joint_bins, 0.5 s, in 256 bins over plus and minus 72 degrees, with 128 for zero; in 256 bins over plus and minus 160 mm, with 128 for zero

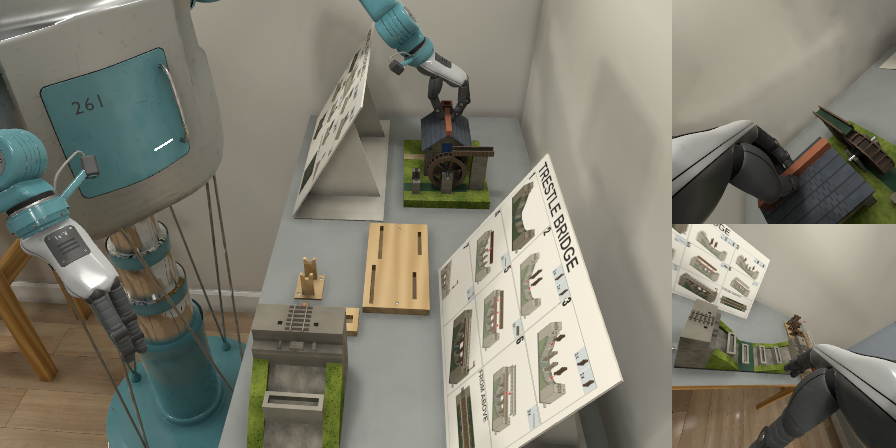R joints 34 39 -37 136 26 -104 53, 405 -188 237, 0 0 -100, 100 0 0, 96, tips 15 -12 123, 21 106 124, 4 106 125. L joints 71 108 -108 106 29 -29 85, 285 633 142, 4 4 -100, -76 -65 -6, 7, tips 15 -35 124, 21 -57 125, 4 -57 125. Torso joints 413. Base. Camera 955 -299 768, -58 51 -63, 69 73 -4

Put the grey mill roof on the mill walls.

128 128 128 128 128 128 128 255 128 128 128 128 128 128 128 128 128 129 127 126 127 126 128 130 31 127 145 134 129 116 132 128 120 131 128 128 128 128
